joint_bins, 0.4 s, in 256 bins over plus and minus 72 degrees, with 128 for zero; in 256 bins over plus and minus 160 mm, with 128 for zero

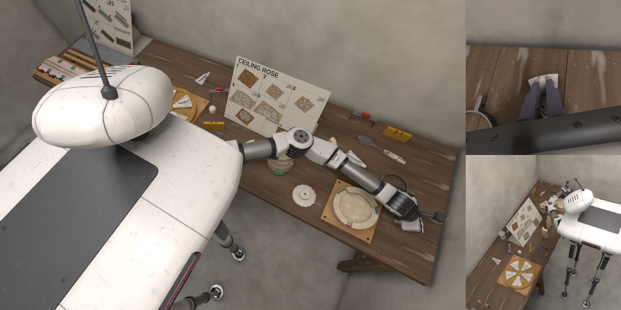R joints 39 84 94 61 119 48 -39, 515 -752 39, 21 -63 -74, -95 -31 0, 11. Torso joints 653. Base. Camera 62 -311 965, 36 29 -89, 50 -86 -7

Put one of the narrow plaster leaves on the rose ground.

117 142 122 146 126 145 115 0 128 128 128 128
